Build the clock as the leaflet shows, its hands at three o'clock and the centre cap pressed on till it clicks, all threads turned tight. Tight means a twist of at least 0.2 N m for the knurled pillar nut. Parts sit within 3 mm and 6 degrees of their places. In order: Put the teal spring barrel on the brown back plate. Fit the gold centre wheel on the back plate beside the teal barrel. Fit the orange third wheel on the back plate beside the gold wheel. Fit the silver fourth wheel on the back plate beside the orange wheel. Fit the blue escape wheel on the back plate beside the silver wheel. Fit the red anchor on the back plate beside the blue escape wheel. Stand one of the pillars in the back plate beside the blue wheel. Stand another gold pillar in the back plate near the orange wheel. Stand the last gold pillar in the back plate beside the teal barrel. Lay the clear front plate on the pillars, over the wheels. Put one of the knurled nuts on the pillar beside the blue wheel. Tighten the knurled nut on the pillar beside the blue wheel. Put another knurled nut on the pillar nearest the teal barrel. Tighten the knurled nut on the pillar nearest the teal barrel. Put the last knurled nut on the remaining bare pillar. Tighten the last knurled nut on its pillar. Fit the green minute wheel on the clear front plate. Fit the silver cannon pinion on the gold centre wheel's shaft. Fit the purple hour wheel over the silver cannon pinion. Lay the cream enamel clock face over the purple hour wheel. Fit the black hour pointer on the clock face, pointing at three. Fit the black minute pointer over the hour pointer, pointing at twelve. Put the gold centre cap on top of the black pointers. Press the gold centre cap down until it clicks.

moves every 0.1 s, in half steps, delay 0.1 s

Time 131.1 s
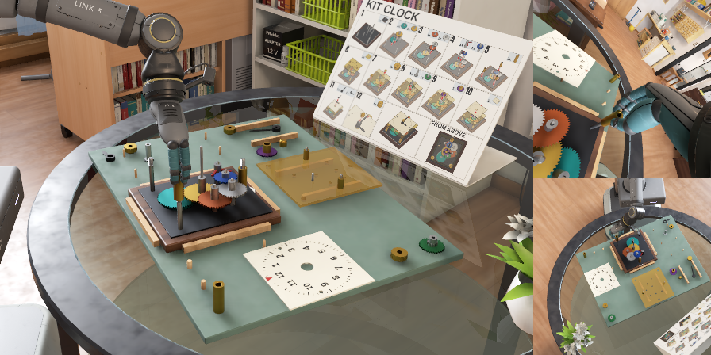C529 R465623481500600499520499402007t512529604i521550605m505549605e380559501

R498548500
R500554500
R500554500
R500546500
R500534500i498493498
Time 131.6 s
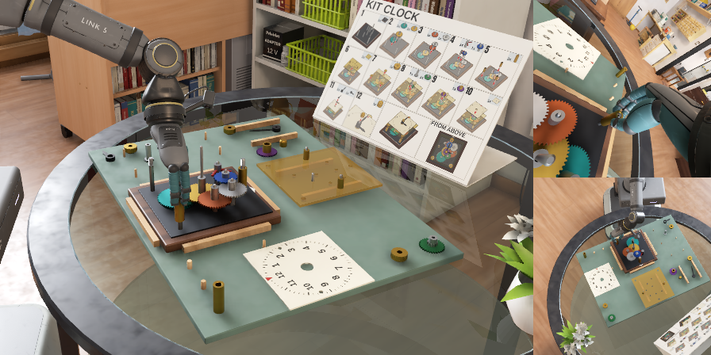C529 R464634481500600499520499402007t512529604i521550605m505549605e383560501

R500520500
hold
hold
hold
hold
hold
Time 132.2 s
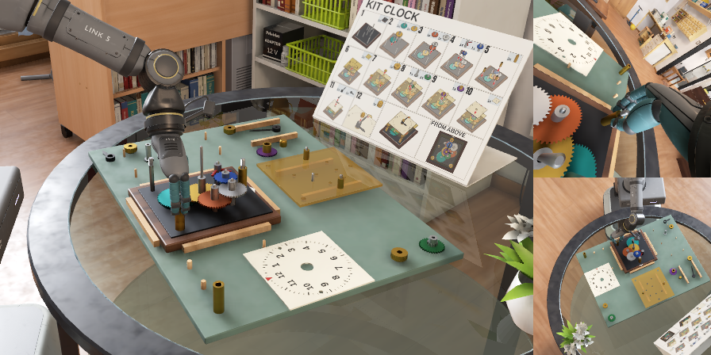C529 R464637481500600499520499402007t512529604i520550605m505549605e384561501

hold
Rt501505499i499496499m500498500
Rt500501500i500499500m500499500
Rt500499500i500501500m500501500
Rt500499500i500502500m500502500
Rt500498500i500503500m500503500
Rt500498500i500503500m500503500
Rt501492500i500508500m500509500
hold
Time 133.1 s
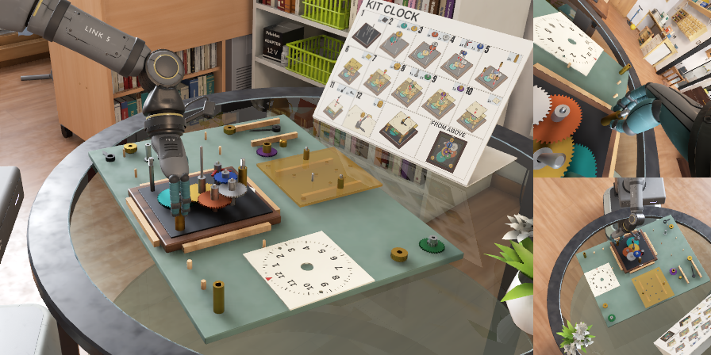C529 R464637481500600499520499402013t512526605i521553606m505551605e384561501

hold
hold
Rm501501500
hold
R500488498
R500468498
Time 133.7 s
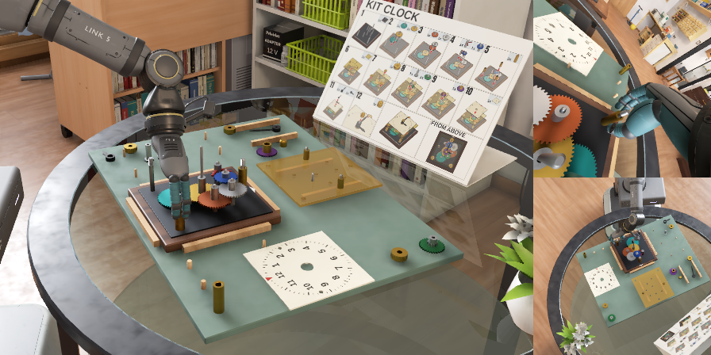C529 R464637481500600499520499402028t513519605i521560606m506560605e384560501

R503446493
R508432485
R517438459
R530462426e516508473
R544488397
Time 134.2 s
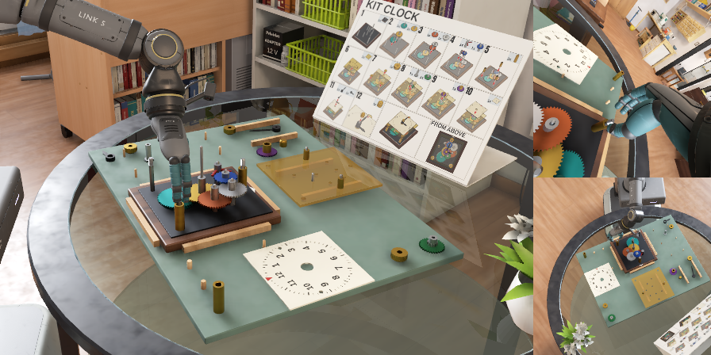C529 R465627479500600499520499402028t513519605i521560606m506560605e382559501

R549506382
R551514378
R551516378500498498500
R551516380
R549516382
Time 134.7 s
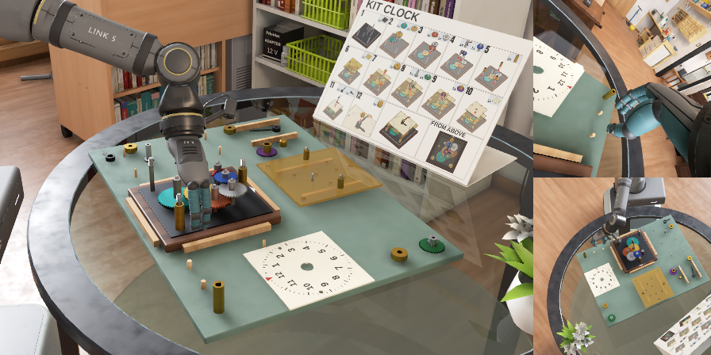C529 R475627456499600500520500402028t513519605i521560606m506560605e391565493

R542518400500500498500
R530524426
R517524459
hold
hold
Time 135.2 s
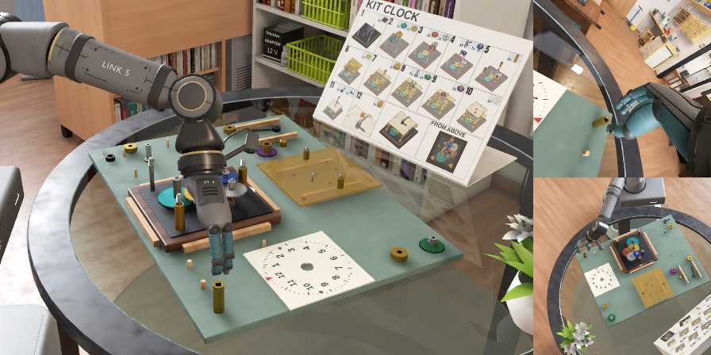C529 R483632437500600500521500402028t513519605i521560606m506560605e401576485

hold
hold
hold
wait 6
R498514500
R498528500
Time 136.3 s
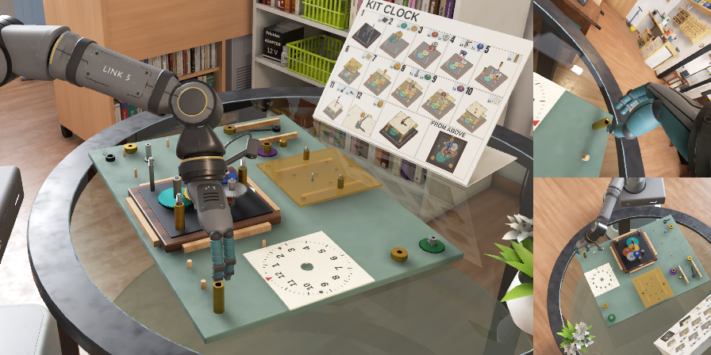C529 R484632436500600500521500402028t513519605i521560606m506560605e401576485

R496540501
R498540500
R498536500
R500530500
R500520500
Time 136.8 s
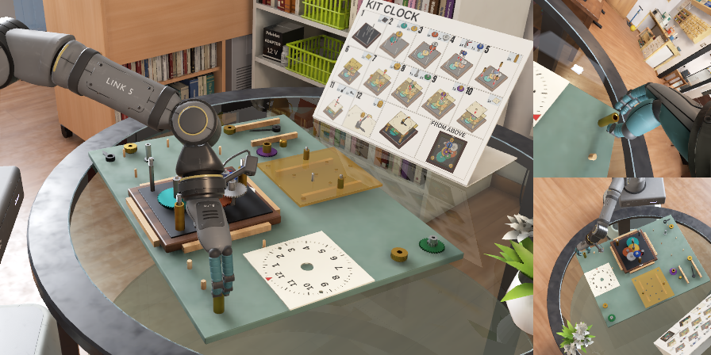C529 R483641436500600500521500402028t513519605i521560606m506560605e402577485

hold
hold
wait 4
Rt500506500i499493500m500495500
hold
Rt500506500i500493500m500495500
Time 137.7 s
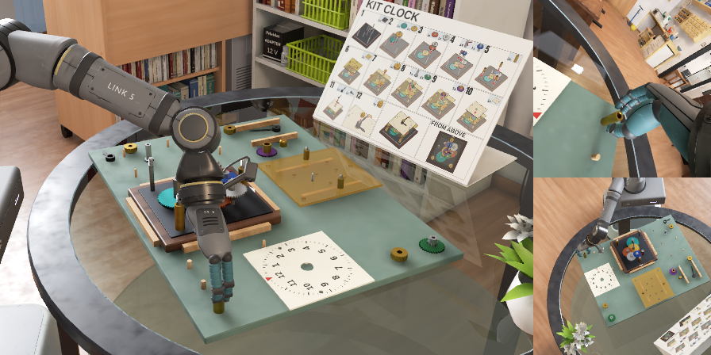C529 R483642436500600500521500402026t513520605i520559606m506559605e402577485

Rt500506500i500493500m500495500
Rt500505500i500493500m500495500
Rt500505500i500493500m500495500
Rt500501500i500498499m500495500
Rm500494500
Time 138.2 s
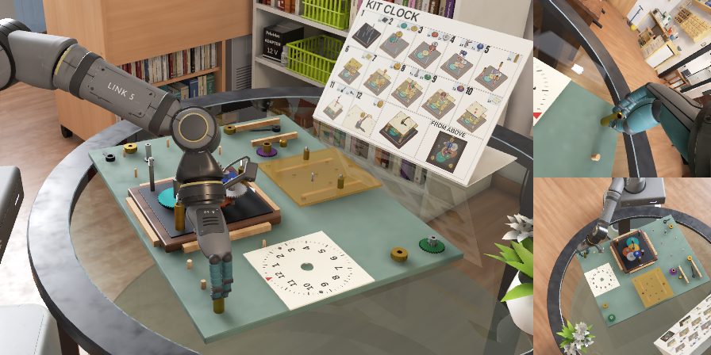C529 R483642436500600500521500402010t513527605i520549607m506551605e402577485

Rt500506498i499495498m500499499
Rt501512496i499493498m499499498
Rm499499498
Ri498493498m499497498
R500494500t502509498
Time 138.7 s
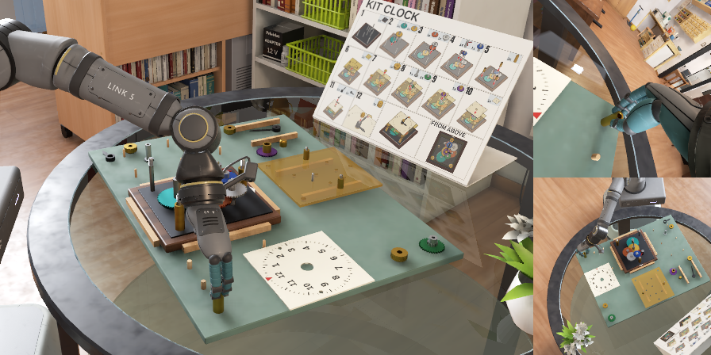C529 R483642436500600500521500402007t512529604i521548606m505550605e402577485

R500488498i498492498m500496499
R500478500
R500470500
R500460500500500502500t503510497
R500452500m500497498
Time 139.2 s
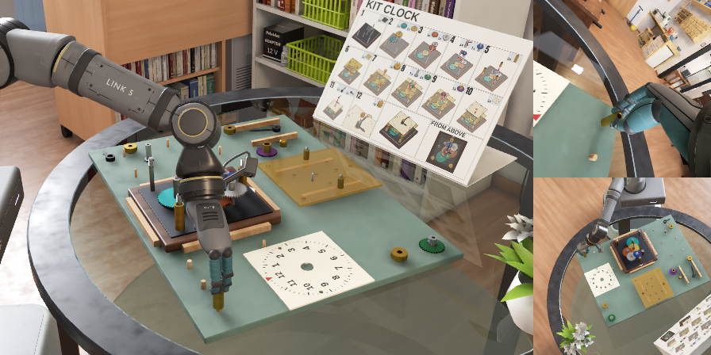C529 R483639436500600500521500402007t512528605i521547606m505549605e402577485

R494444511t503511496
R484442535
R468444566
R457450596
R446456616i497492497m500496499
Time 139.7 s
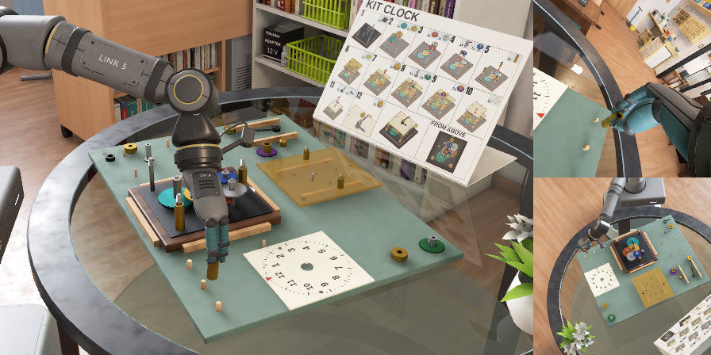C529 R480627443500600500521500402007t512529604i521547606m505549605e395569489

R442460625t503512496i497491496m500496498
R440462628
R440464628
R440470630
R441476632
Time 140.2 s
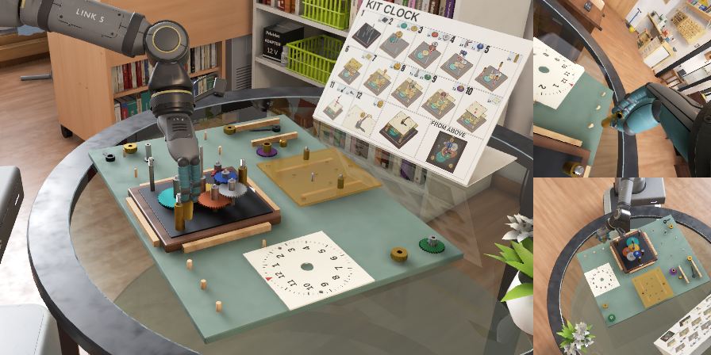C529 R468619469500600500521500402007t512529604i521547606m505549605e381559499

R441486633
R441492632
R441498632
R440498630
R448504614
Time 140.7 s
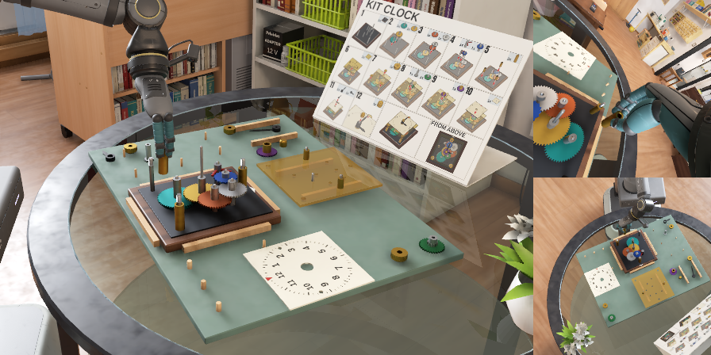C529 R455617496500600500521499402007t512529604i521547606m505549605e371555504

R460510588
R477514555
hold
R497506509
hold
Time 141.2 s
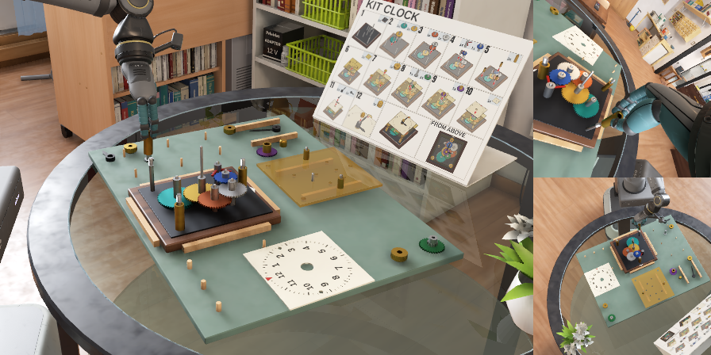C529 R449618511500600500521500402007t512529604i521547606m505549605e370555506

R500500500
hold
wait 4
R506508497
R508516497
R508522497
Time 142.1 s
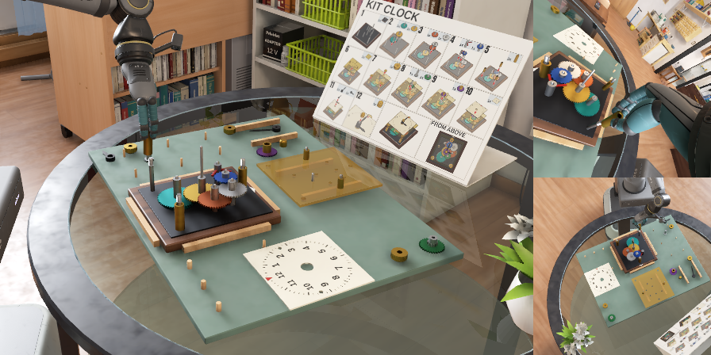C529 R449619511499600500521500402007t512529604i521547606m505549605e371555506

R504522497
R500526500
R498530500
R498540500
R498548500
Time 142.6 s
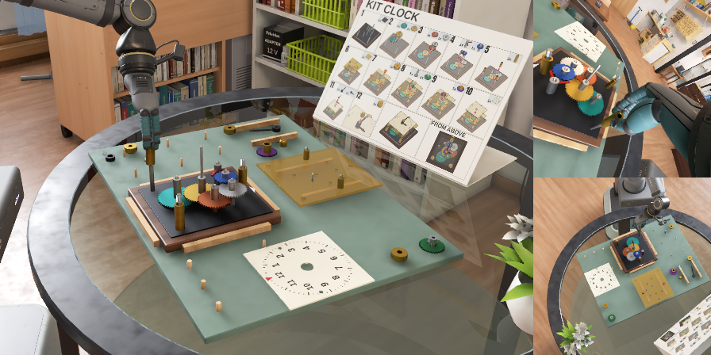C529 R449625511499600500521500402007t512529604i521547606m505549605e372556506

R498554500
R500556500e520506497
R500548500
R500536500
R500520500
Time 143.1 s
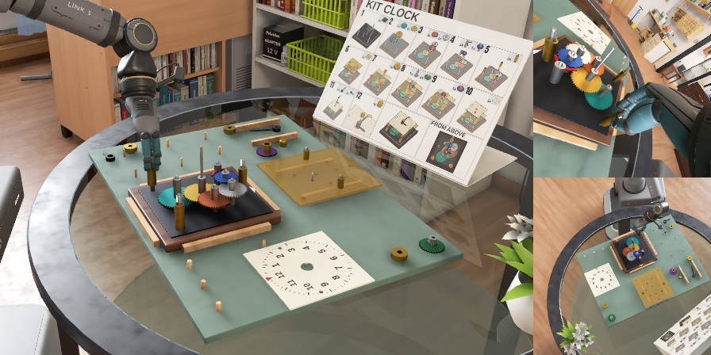C529 R449635511499600500521500402007t512529604i521547606m505549605e376557506

hold
hold
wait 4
Rt502506498i499495498m500498499
Rt500499500i500499500m500499500
Ri500501500m500501500
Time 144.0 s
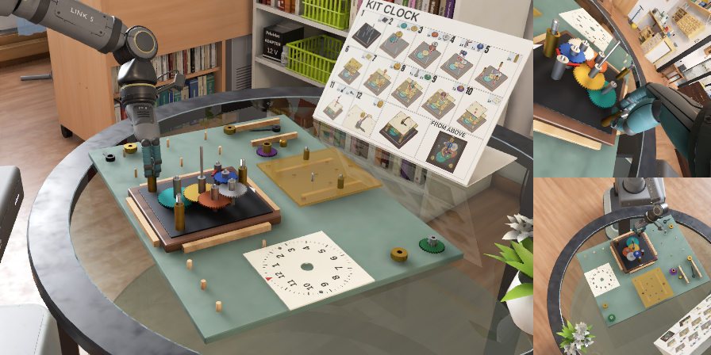C529 R449637511500600500521500402007t512528604i521547606m505549604e377557506

Rt500499500i500502500m500502500
Rt500499500i500503500m500503500
Rt500498500i500503500m500504500
Rt501492499i499511499m500509500
Rt501492500
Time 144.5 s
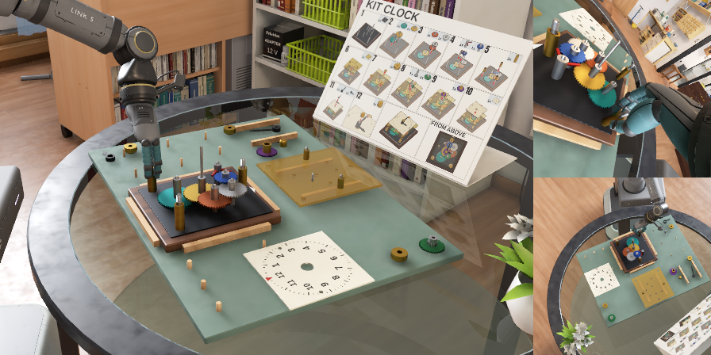C529 R449637511500600500521500402016t512524604i521552606m505554605e377557506

Rt501495500m500505501
hold
hold
hold
R500490498
R500472498i500499500
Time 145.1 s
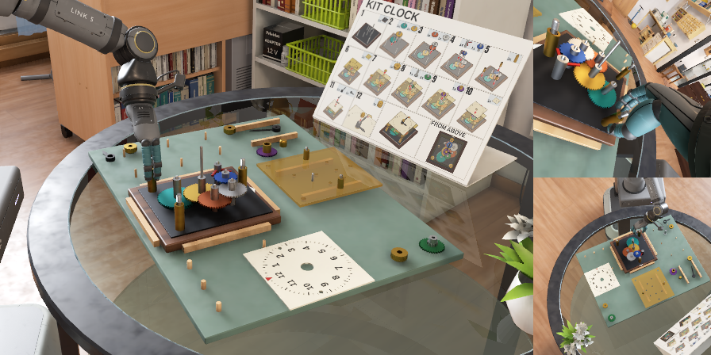C529 R449637511499600500521500402028t513519604i520560605m505559606e376557506

R500450498
R500430500
R502418500
R502410500
R500418498
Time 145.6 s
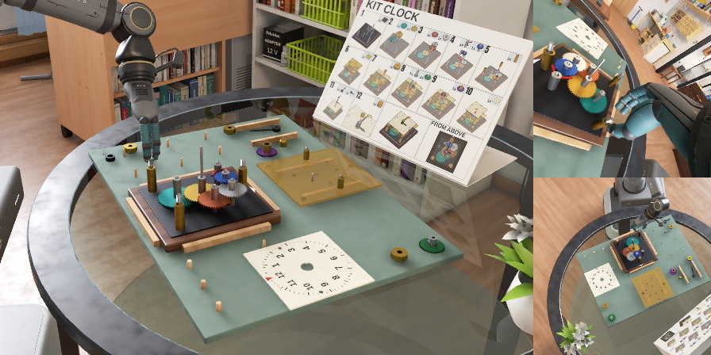C529 R449623511500600500521500402028t513519604i520559605m505559606e372556505

R500434498
R500456498
R502476500500500500500
hold
hold
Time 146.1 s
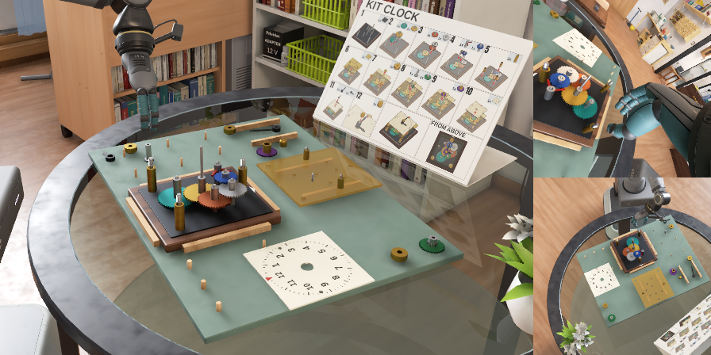C529 R449614511500600500521500402028t513519604i520559605m505559606e370555505

hold
hold
B500505496
B500514490
B500525482
B500535475
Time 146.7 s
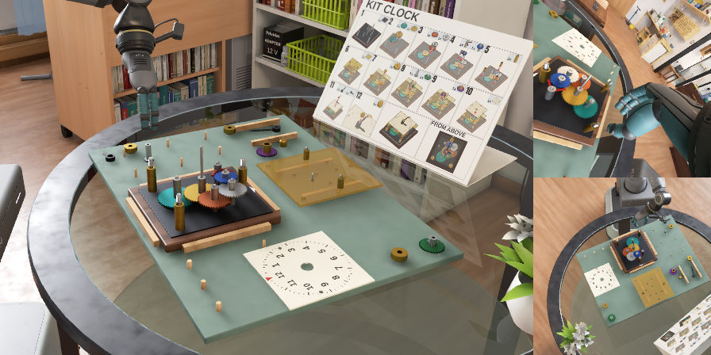C529 R449614512500600500519500402028t513519604i520559605m505559606e370555507

B501544468
B502552462
B502559456
B502564452
B502568449
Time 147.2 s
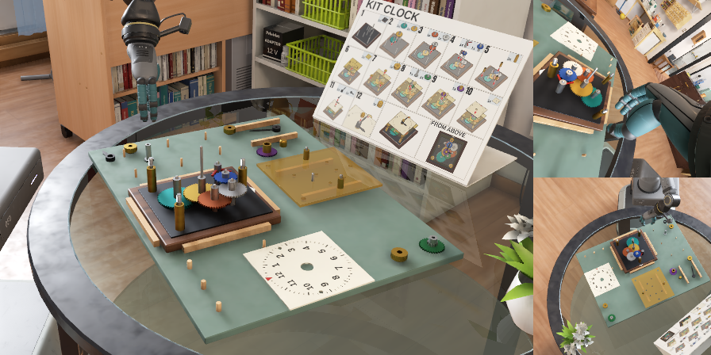C529 R448614524500600500504500400028t513519604i520559605m505559606e369555532

B503571447
R500500500 B503573446
B503573447
B502571448
B502567451
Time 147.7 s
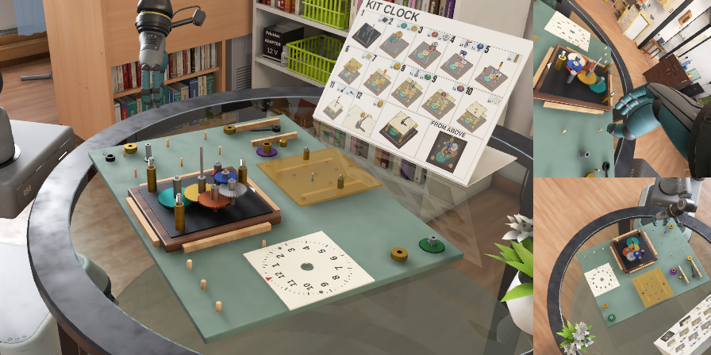C529 R449614539500600500487500401028t513519604i520559605m505559606e372555556

B502561455
B502555459
B501548465
B501539471
B501529478
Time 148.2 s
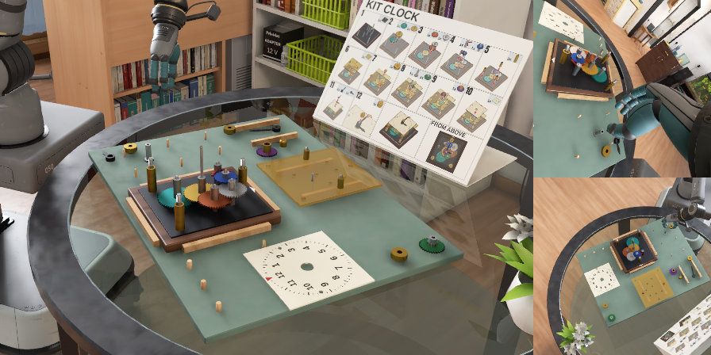C529 R452614552500600500472500404027t513519604i520559605m505559606e379555584

B500519486
B500509494
hold
hold
hold
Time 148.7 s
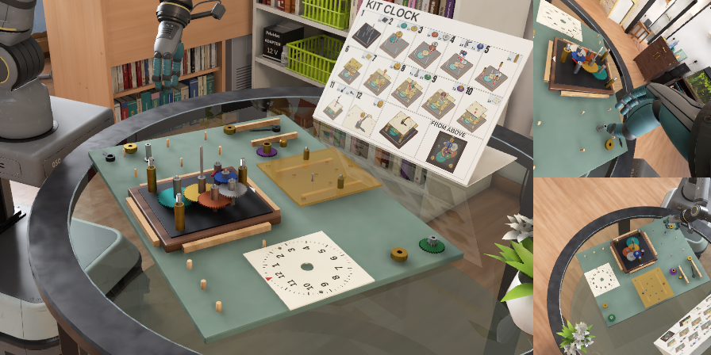C529 R453614553500600500469500405027t513519604i520559605m505559606e381555588

hold
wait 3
R520506497496494501500t500494500i500506500m500506500
R544512497492484499500t500492500i500508500m500508500
R574520496488474498500
R594524494484466499500
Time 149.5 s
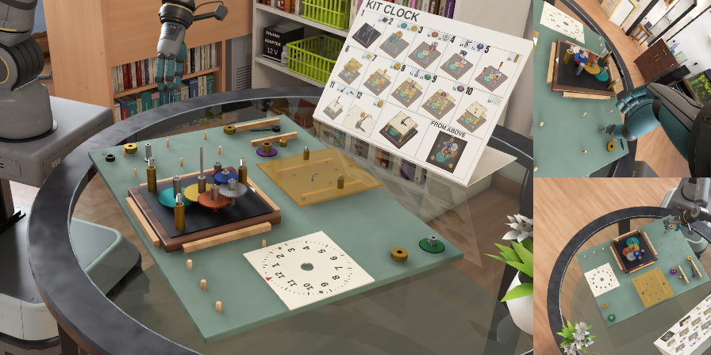C529 R457615553500600497474497403039t513514604i520565605m505565606e385556587

R609528494481462497500
R614532493481460497500
R617532495481460497500
R616532493479460497500
R616532493479458495500
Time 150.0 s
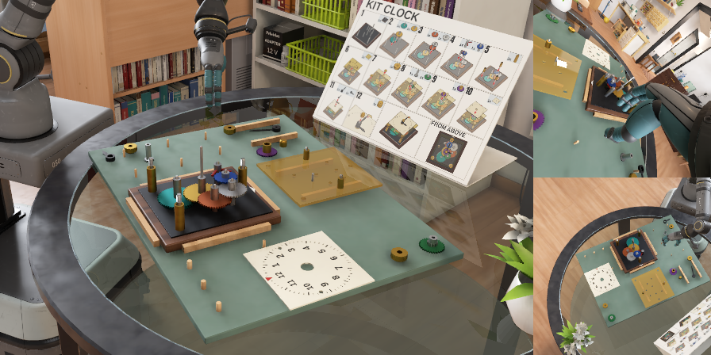C529 R479621552503599485501485401043t513511604i520567605m505567606e400564585

R616532493479458495500
R614532493479458495500
R614532493479458497500
R612530493479460495500
R606530492481462497500
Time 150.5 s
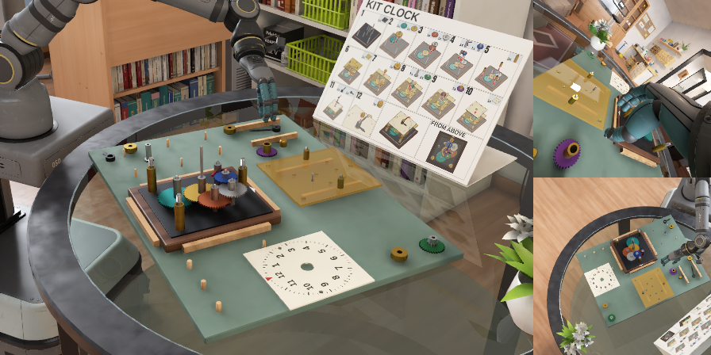C529 R501627550510596474526472408043t513511604i520567605m505567606e411572585

R582532494485470496500
R556532495489478498500
R528522497
hold
hold
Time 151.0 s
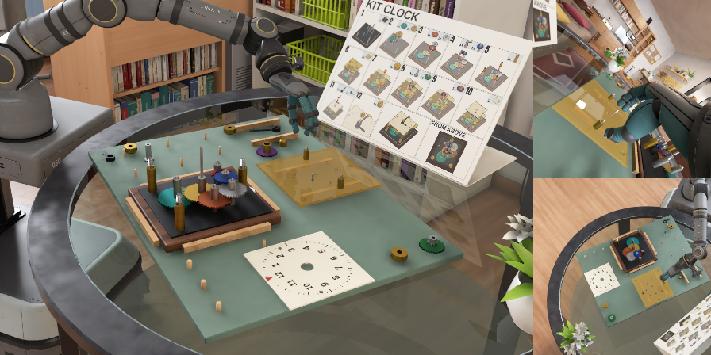C529 R518634549516593467543463418043t513511604i520567605m505567606e419583585

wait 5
R500500498
hold
hold
R499514496
R499528496
R499540496500500498500
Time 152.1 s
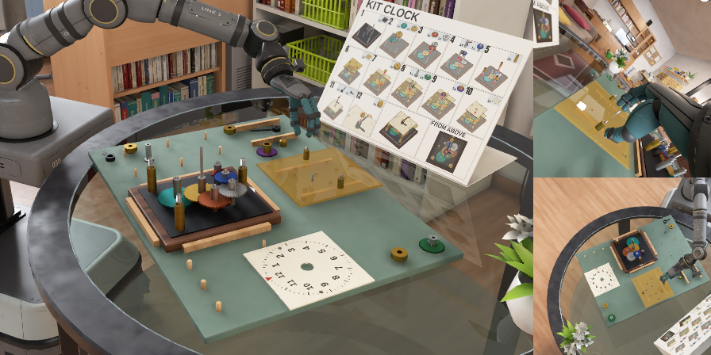C529 R518635549517593467544463418043t513511604i520567605m505567606e420584585

R500542498
R500538498
R500534498
R500530498
R498528500
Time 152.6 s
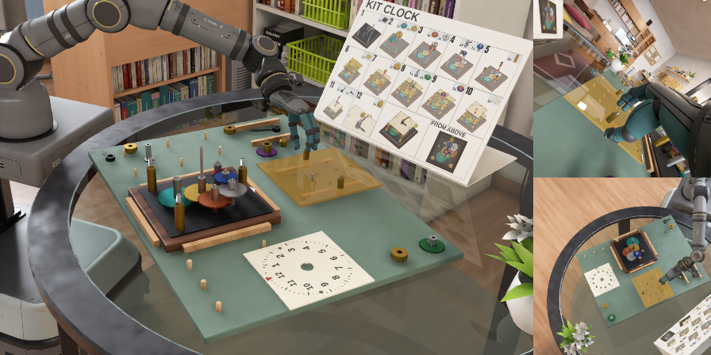C529 R518643548518592466543462418043t513511604i520567605m505567606e421586585

R498518500
hold
R500502498
hold
hold
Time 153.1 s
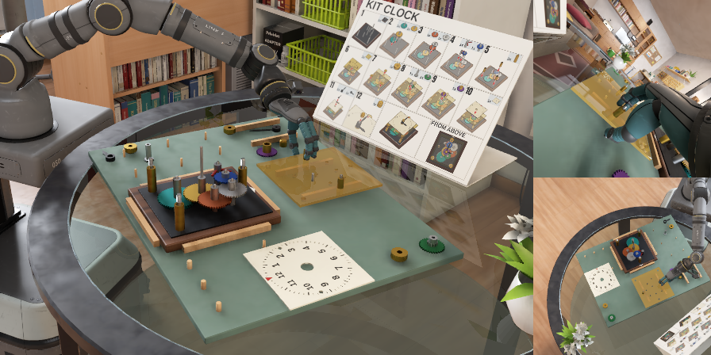C529 R518647549518592467543462418043t513511604i520567605m505567606e422587585

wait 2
Rt500506500i500495500m500495499
hold
Rt500506500m500495500
Rt500504500i500496500m500496500
Rt500504500i500496500m500496500
Rt500504500i500496500m500495500
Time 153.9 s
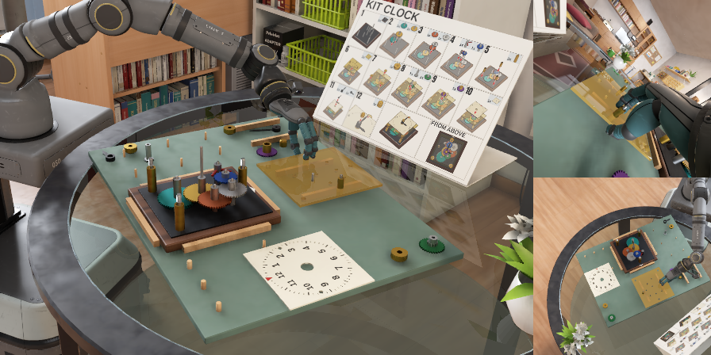C529 R518647548518592467543462418031t513518604i520561605m505561605e422587585

Rt500499500i500496500m500496500
Ri500496500m500496500
Ri500501500m500495500
hold
Rt500504500i499498500m500499500
Rt501510498i499494499m500497498
hold
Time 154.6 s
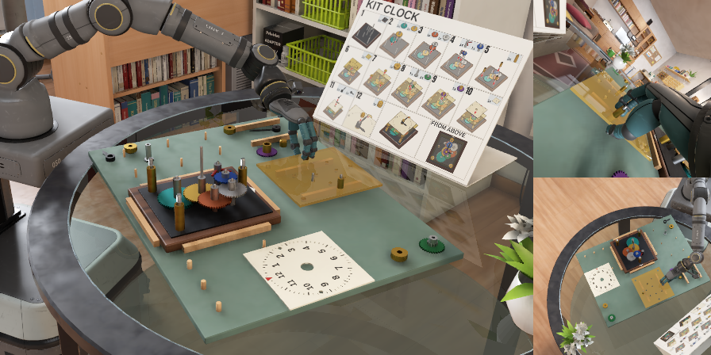C529 R518647548518592467543462418027t513517605i520559605m505555606e422587585

Rt501510498m500496498
R500490500t501511498i499494499m500495498e499498492
R500476500t501512497
R493454495t501513497i499492498m500494498
R480432489m500494498
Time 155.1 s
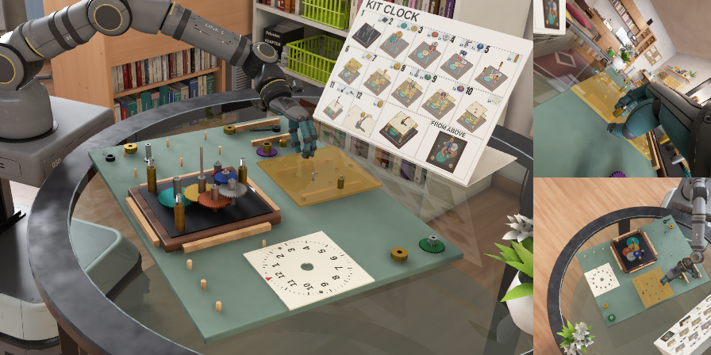C529 R518644548518593467543462418023t513521604i520558606m505554605e421586584

R458414479t500513497i499490497m500494498
R436402468t501515496i498489497m500493497
R418404459498500498500t502517496i498489497
R407410453t502518495i498488497m500493497
R400422448496502499500
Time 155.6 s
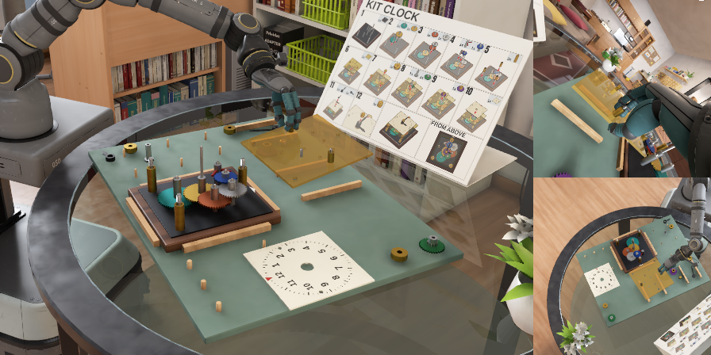C529 R505626542519592466543462419021t512521604i521558605m505553605e408570583

R393432445
R387446442496500499500
R383460440496500499500
R380476439t504516496i496486496m500496499
R383488440
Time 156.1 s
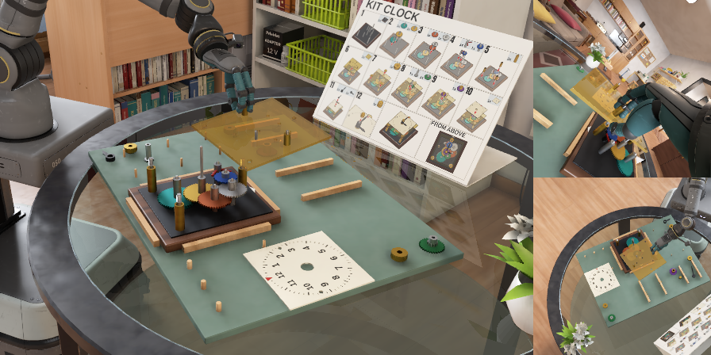C529 R482615530520591464543459420019t511522604i522558606m505551604e387557584

R395498444498502500500
R418502457
R447504472498500498500
R471502487
R489500496498500500500m500498499
